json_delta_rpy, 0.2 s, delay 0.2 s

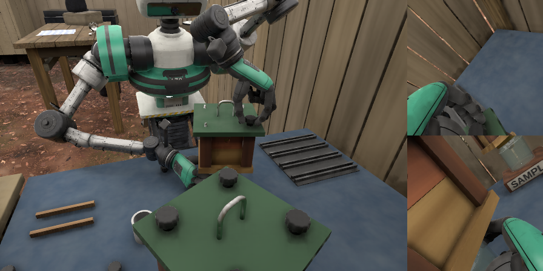R 476 45 58, 17 96 -21, 99 -17 1, 79, tips 15 -3 125, 24 92 126, 6 91 125, -10 43 56, -22 42 51. L 542 91 255, 0 -1 -100, -37 -93 1, 21, tips 16 -26 125, 24 -60 125, 6 -64 125, -10 -40 66, -22 -39 59. Base. Camera 994 -168 513, -82 26 -51, 30 95 0

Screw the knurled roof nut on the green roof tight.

{"right": {"grip": 0.67}, "left": {"position": {"x": -0.5, "y": -0.5, "z": -1.2}, "rotation": {"roll": 0.1, "pitch": -0.4, "yaw": -24.0}, "grip": 0.04, "index": {"index_x": -0.1, "index_y": 1.6, "index_z": -0.5}, "ring": {"ring_x": 0.0, "ring_y": 0.0, "ring_z": -1.7}, "little": {"little_x": 1.0, "little_y": -1.0, "little_z": -1.4}}}
